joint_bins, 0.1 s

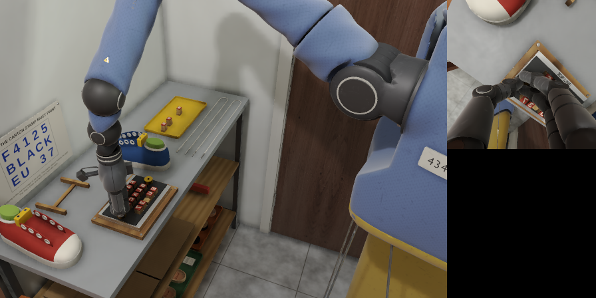R joints -6 122 -36 120 -40 9 -118, 415 -710 885, 0 -1 -100, -60 -80 1, 0, tips 0 -8 176, 15 4 177, -15 5 177. Torso joints 687. Base. Camera 856 -39 1670, -64 -47 -60, -61 80 2

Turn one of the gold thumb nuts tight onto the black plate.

132 125 128 127 123 128 165 0 128 128 128 128 128 128 128 128 128 128 128 128 128
